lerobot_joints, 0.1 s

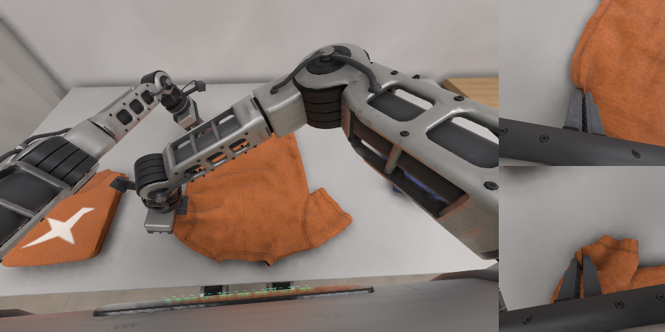R joints 85 -15 -114 88 -100 54 20, 282 184 818, 1 24 -97, 100 -4 0, 7. L joints 59 17 -53 48 -106 73 -60, 596 110 817, 10 -44 -89, -98 -21 0, 3. Torso joints 412. Base. Head -4 55. Camera 111 -5 1274, 57 -4 -82, -7 -100 0
{"right_j1.pos": 84.8, "right_j2.pos": -15.0, "right_j3.pos": -113.9, "right_j4.pos": 88.4, "right_j5.pos": -100.2, "right_j6.pos": 54.2, "right_j7.pos": 20.3, "right_grip.pos": 6, "left_j1.pos": 58.8, "left_j2.pos": 17.3, "left_j3.pos": -53.1, "left_j4.pos": 48.3, "left_j5.pos": -105.9, "left_j6.pos": 73.1, "left_j7.pos": -59.7, "left_grip.pos": 3, "t1.pos": 412.0, "forward.pos": 0.0, "left.pos": 0.0, "turn_left.pos": 0.0, "pan.pos": -4.0, "tilt.pos": 54.9}

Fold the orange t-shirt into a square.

{"right_j1.pos": 85.1, "right_j2.pos": -14.8, "right_j3.pos": -113.6, "right_j4.pos": 88.7, "right_j5.pos": -99.8, "right_j6.pos": 54.5, "right_j7.pos": 20.3, "right_grip.pos": 7, "left_j1.pos": 58.5, "left_j2.pos": 17.7, "left_j3.pos": -53.5, "left_j4.pos": 49.6, "left_j5.pos": -106.5, "left_j6.pos": 73.0, "left_j7.pos": -58.3, "left_grip.pos": 0, "t1.pos": 411.7, "forward.pos": -0.2, "left.pos": 0.0, "turn_left.pos": 0.0, "pan.pos": -4.0, "tilt.pos": 54.8}
